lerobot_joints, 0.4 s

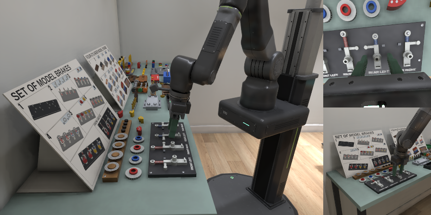R joints -14 42 107 -15 24 52, 504 26 41, 16 -7 -99, -42 -91 0, 48. Torso joints 472. Base. Camera 825 612 405, -40 -83 -38, -90 43 0
{"j1.pos": -14.5, "j2.pos": 41.5, "j3.pos": 107.3, "j4.pos": -14.8, "j5.pos": 24.1, "j6.pos": 52.4, "grip.pos": 44, "t1.pos": 471.7, "forward.pos": 0.0, "left.pos": 0.0, "turn_left.pos": 0.0}

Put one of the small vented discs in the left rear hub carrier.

{"j1.pos": -9.1, "j2.pos": 41.6, "j3.pos": 93.9, "j4.pos": -2.7, "j5.pos": 39.7, "j6.pos": 21.8, "grip.pos": 44, "t1.pos": 471.6, "forward.pos": 0.0, "left.pos": 0.0, "turn_left.pos": 0.0}
